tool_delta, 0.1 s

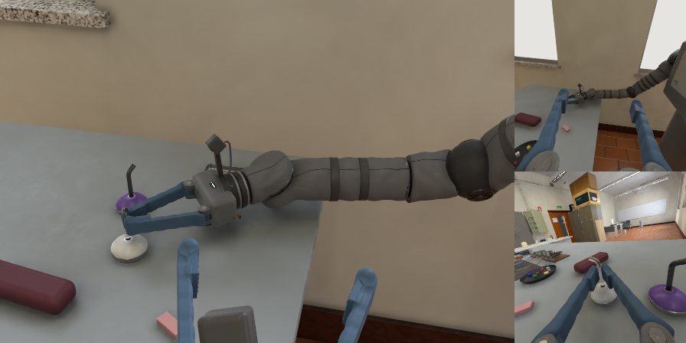R -195 575 721, -91 5 -41, -41 0 91, 6. L 16 320 334, 14 7 99, 99 8 -14, 124. Camera 634, 0 55 83, 100 -1 0

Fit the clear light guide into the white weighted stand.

R493500500500500500501
